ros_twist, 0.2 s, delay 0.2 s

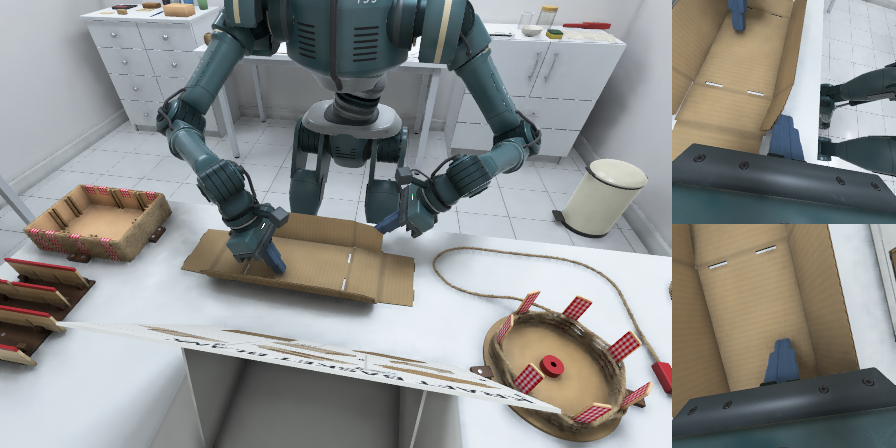R 495 -32 17, 0 36 -93, 100 1 1, 0. L 370 154 45, 3 -67 -74, -100 -3 -1, 0. Base. Camera 883 182 527, -71 -17 -68, -23 97 0

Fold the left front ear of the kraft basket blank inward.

right_twist: {linear: {x: 0.000, y: 0.000, z: 0.000}, angular: {x: 0.00, y: 0.00, z: 0.00}}
right_gripper: {position: 0.000}
left_twist: {linear: {x: 0.076, y: -0.158, z: -0.024}, angular: {x: 0.00, y: 0.00, z: 0.00}}
left_gripper: {position: 0.000}
cmd_vel: {linear: {x: 0.000, y: 0.000}, angular: {z: 0.00}}
